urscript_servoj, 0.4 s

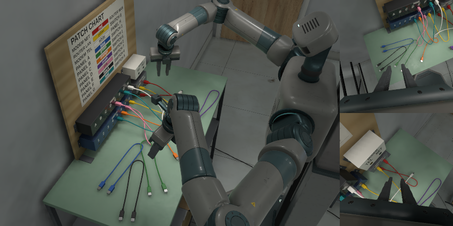R joints 104 29 -97 99 -93 99 -52, 649 -188 185, 17 -29 -94, -87 -50 0, 29. L joints 129 73 -104 135 -82 83 -133, 473 337 258, 35 -10 -93, -26 -96 1, 36. Torso joints 632. Base. Camera 210 977 1054, 24 -70 -67, -94 -34 2
servoj([1.8160, 0.5048, -1.7007, 1.7253, -1.6305, 1.7366, -0.9072]) # right
rq_move(197) # right
servoj([2.2490, 1.2765, -1.8223, 2.3521, -1.4250, 1.4528, -2.3291]) # left
rq_move(183) # left
set_torso([0.632])
set_base([0.000, 0.000, 0.0000])

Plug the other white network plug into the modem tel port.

servoj([1.8151, 0.5903, -1.7892, 1.7118, -1.4789, 1.7271, -0.3509]) # right
rq_move(189) # right
servoj([2.2487, 1.2767, -1.8226, 2.3529, -1.4260, 1.4526, -2.3285]) # left
set_base([0.000, 0.000, 0.0004])
